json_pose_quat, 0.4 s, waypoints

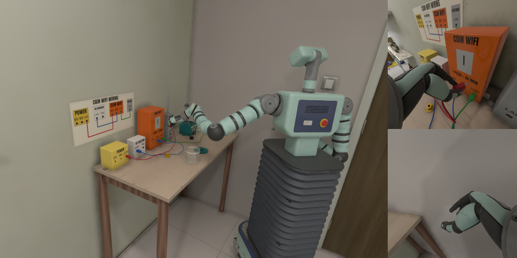R 362 -61 141, 56 66 -50, 77 -64 0, 17, tips 13 19 104, 13 60 105, 5 37 63. L 346 701 165, 59 23 -77, 37 -93 0, 3, tips 14 -27 104, 14 -47 105, 6 -38 53. Base. Camera -1026 854 641, 92 -21 -33, -20 -98 7
{"right": {"position": [0.362, -0.061, 0.141], "rotation": [0.209, -0.785, -0.368, -0.453], "gripper": 0.017, "thumb": [0.013, 0.019, 0.104], "index": [0.013, 0.060, 0.105], "middle": [0.005, 0.037, 0.063]}, "left": {"position": [0.346, 0.701, 0.165], "rotation": [0.062, -0.925, -0.180, -0.330], "gripper": 0.003, "thumb": [0.014, -0.027, 0.104], "index": [0.014, -0.047, 0.105], "middle": [0.006, -0.038, 0.053]}, "base": [0.000, 0.000, 0.000]}

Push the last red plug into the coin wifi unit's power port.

{"right": {"gripper": 0.016, "thumb": [0.012, 0.019, 0.104]}, "left": {"position": [0.317, 0.742, 0.122], "rotation": [0.109, -0.890, -0.311, -0.315], "gripper": 0.000, "thumb": [0.015, -0.035, 0.102], "index": [0.015, -0.039, 0.102]}}
